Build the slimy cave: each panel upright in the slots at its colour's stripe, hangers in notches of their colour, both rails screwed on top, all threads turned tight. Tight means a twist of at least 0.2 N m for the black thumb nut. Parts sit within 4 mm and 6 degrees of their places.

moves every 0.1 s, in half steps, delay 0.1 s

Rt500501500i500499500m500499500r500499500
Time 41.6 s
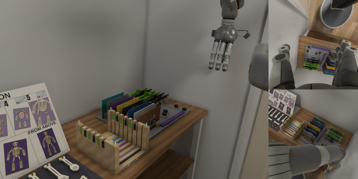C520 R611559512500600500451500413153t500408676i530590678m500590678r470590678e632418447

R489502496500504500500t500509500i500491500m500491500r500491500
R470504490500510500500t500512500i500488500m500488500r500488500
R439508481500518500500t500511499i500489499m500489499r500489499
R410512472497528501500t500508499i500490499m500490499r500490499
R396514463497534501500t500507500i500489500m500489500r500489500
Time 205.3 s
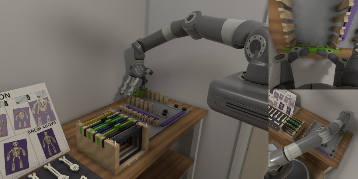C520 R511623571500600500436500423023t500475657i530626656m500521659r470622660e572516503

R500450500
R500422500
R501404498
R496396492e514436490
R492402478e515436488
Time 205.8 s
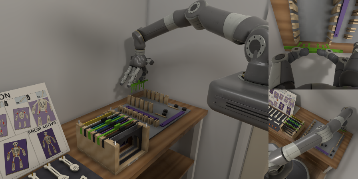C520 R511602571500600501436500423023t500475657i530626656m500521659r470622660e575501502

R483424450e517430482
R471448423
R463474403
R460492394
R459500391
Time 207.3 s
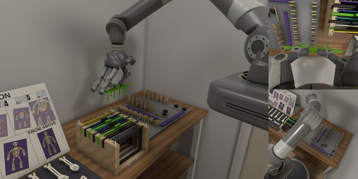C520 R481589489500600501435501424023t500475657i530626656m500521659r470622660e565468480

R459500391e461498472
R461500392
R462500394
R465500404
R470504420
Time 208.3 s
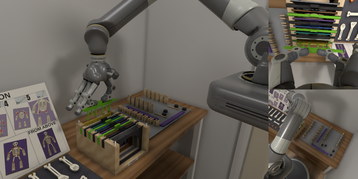C520 R468593453500600500435500424023t500475657i530626656m500521659r470622660e549469469

hold
hold
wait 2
R503520499
R503540499501502498500
R503554499500502500500
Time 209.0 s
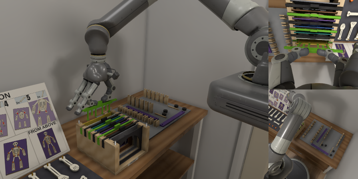C520 R469596453500600500435500424023t500475657i530626656m500521659r470622660e547471469

R500558500499500504500e490534518
R502548501e494530519
R501530503497500501500e495518509
R501514503e499506504
R506508502e501502503
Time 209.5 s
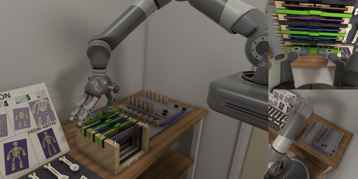C520 R469608453499600498434498425023t500475657i530626656m500521659r470622660e545478472

R503504503504500499500e495500496
R500506500506500496500e486502487
R498508499506500496500e484504486
R498506499506500496500
hold
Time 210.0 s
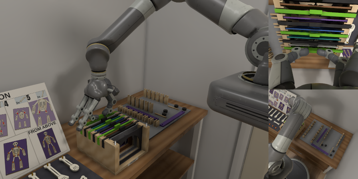C520 R469610453502600503434504425023t500475657i530626656m500521659r470622660e542478470

hold
R500500500
hold
Rt500504498m500493497r500502498
Rt500501499m500497499r500501499
Rt500499500m500501500r500501500
R500498500t500498500m500502500
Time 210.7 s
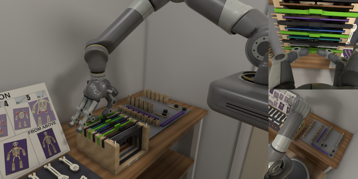C520 R469610453503600503434504425024t500474657i530626656m500521659r470620661e541478469

Rt500497500m500503500
Rt500497500r500500501
Rr500498502
Rt500499500m500502500r500501499
Ri500499501r500503497
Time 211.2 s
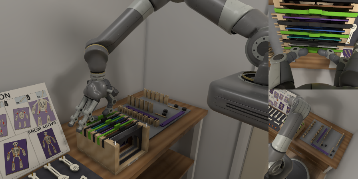C520 R469610453503600503434504425030t500471657i530626656m500524660r470619662e541478469

hold
hold
hold
R502484501r500505496
R502466501
R500450500r500505496
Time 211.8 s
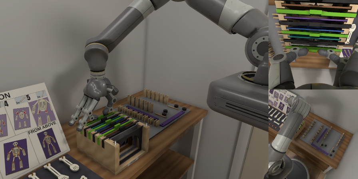C520 R469606453502600503434504425032t500471657i530625656m500526660r470623659e543476469

R501444498r500502498
R501452498
R500470500r500501499
R500486500
hold
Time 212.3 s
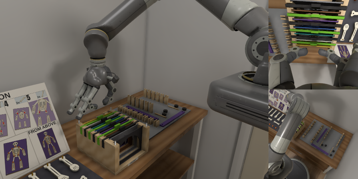C520 R469596453502600503434504425032t500471657i530625657m500526660r470623659e546470467

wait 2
Rt500498503m500503503
Rt500485514m500516513
Rt500461521m500540520
Rt500446517m500550516
Rt500452507m500544507
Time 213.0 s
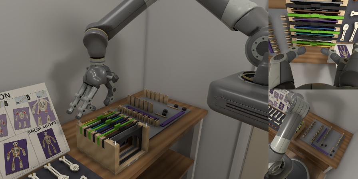C520 R469596453503600503434504425078t500450674i530625657m500551677r470623658e546470467

Rt500469499m500525500
Rt500485497m500515498
hold
hold
R508500507500514500500t500507499m500492499
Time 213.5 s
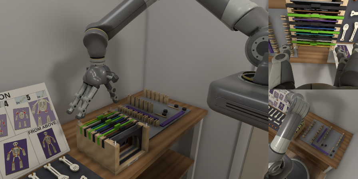C520 R469596453503600503434504425153t500408677i530625657m500590679r470623658e546470467

R520500517500532500500t500511499m500488499
R536500531499558502500m500489499e528484511
R550500540499582502500t500509499m500489500e535478514
R556500546499594502500t500508499m500488500
R556500546499598502500t500508500m500488500
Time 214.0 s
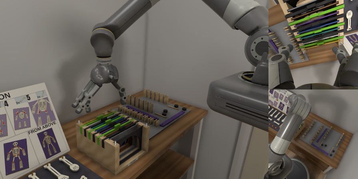C520 R477596460503600502406503467131t500421676i530625656m500575678r470623658e554465469

R557500549499600502500t500507500m500488500
R559500550499600502500t500507500m500488500
R560500548499598502500t500507500m500488500
R558500547500598500500t500508500m500488500
R558500547502600501500t500509500m500488500e528476491
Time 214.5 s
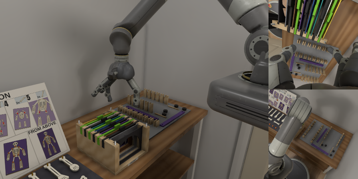C520 R495596475501600499424501565100t500432676i530625656m500555678r470623658e563456467

R558500547502600501500t500509500m500488500
R559500550502600501500t500509500m500488500
R557498549502598501500t500510500m500488500
R558500547502598501500t500510500m500488500
R558500547502600501500t500510500m500488500
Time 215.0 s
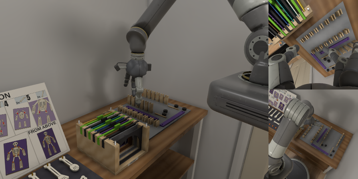C520 R509596487500600500501500600073t500443676i530625656m500539678r470623658e569450464

R558500547503600499500t500511500m500490500e511490493
R558500547501598498500t500511500m500495500e510492495
R557500549501598498500t500512500m500496500e506494494
R557500549503598499500t500512500m500498500
R557500549503600499500t500513500
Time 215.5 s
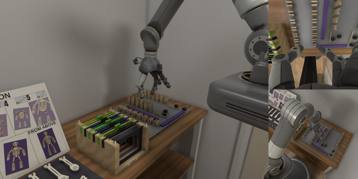C520 R525596501501600501582499557047t500458676i530625656m500528678r470623658e571448462

R557500549501600498500t500501500m500498500r500501499
R557500549501598498500t500506498i500497503m500489497r500499500
R558502547501598498500t500505499i500500501m500501500r500501499e501506509
R557512544501594498500t500507499i500499501m500495499e498512518
R553524543501588498500t500511497i500495504m500489496r500500499
